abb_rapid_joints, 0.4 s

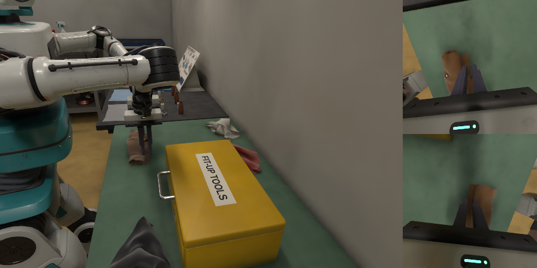R joints 94 6 -113 99 90 -68 14, 371 19 27, 0 -1 -100, -98 21 0, 14. L joints 95 40 -115 111 -95 69 149, 407 171 29, 0 1 -100, 98 -21 0, 14. Torso joints 363. Base. Camera 215 -765 511, 40 79 -46, 90 -43 3
T_ROB_R: MoveAbsJ [93.7,5.9,-112.6,98.6,90.3,-68.4,13.8], vmax, fine, tool0;
T_ROB_R: g_MoveTo 14.2;
T_ROB_L: MoveAbsJ [94.8,40.1,-114.9,111.3,-94.7,68.8,149.2], vmax, fine, tool0;
T_ROB_L: g_MoveTo 14.5;
Set_torso [363.1];
Set_base [0.0,0.0,0.0];

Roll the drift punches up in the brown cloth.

T_ROB_R: MoveAbsJ [94.6,6.2,-111.8,99.4,91.0,-69.1,14.1], vmax, fine, tool0;
T_ROB_L: MoveAbsJ [95.6,40.5,-114.5,112.1,-94.2,69.4,149.3], vmax, fine, tool0;
